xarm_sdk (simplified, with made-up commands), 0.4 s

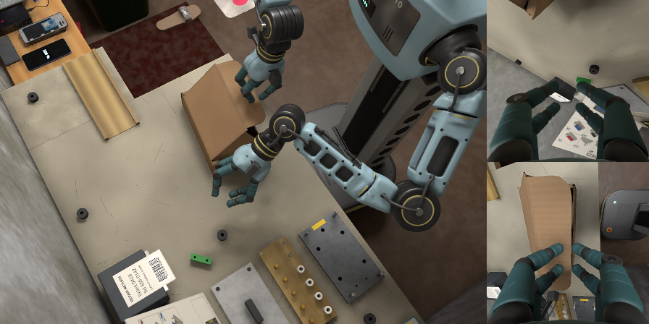R 416 16 178, 18 1 -98, -98 -2 -18, 11, tips 18 -14 131, 19 13 131, -19 14 131, -19 -14 131. L 564 209 123, 69 21 -70, -59 71 -37, 24, tips 19 20 131, 19 -20 131, -19 -20 131, -19 20 131. Base. Camera 704 522 1114, -19 -34 -92, -92 38 5
right.set_servo_cartesian([415.6, 16.4, 177.7, -169.6, 0.2, -88.8])
right.set_gripper_position(83)
right.move_thumb(18.5, -13.6, 131.0)
right.move_index(18.6, 13.5, 131.2)
right.move_middle(-18.6, 13.9, 131.2)
right.move_ring(-18.6, -14.4, 131.2)
left.set_servo_cartesian([563.6, 209.5, 123.3, -152.0, 37.8, -122.2])
left.set_gripper_position(182)
left.move_thumb(18.7, 20.0, 131.0)
left.move_index(18.6, -20.1, 130.9)
left.move_middle(-18.6, -19.7, 130.7)
left.move_ring(-18.6, 20.1, 131.0)
base.move(0.0, 0.0, 0.0)

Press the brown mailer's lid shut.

right.set_servo_cartesian([415.7, 16.5, 177.0, -169.7, 0.3, -88.8])
right.set_gripper_position(86)
right.move_thumb(18.7, -14.3, 131.1)
right.move_index(18.6, 13.8, 131.3)
right.move_middle(-18.6, 14.0, 131.6)
right.move_ring(-18.6, -13.9, 131.2)
left.set_servo_cartesian([599.6, 167.0, 118.9, -157.8, 19.5, -116.4])
left.set_gripper_position(183)
left.move_thumb(18.7, 20.9, 130.9)
left.move_index(18.6, -20.6, 130.7)
left.move_middle(-18.6, -19.8, 130.6)
left.move_ring(-18.6, 20.1, 130.9)
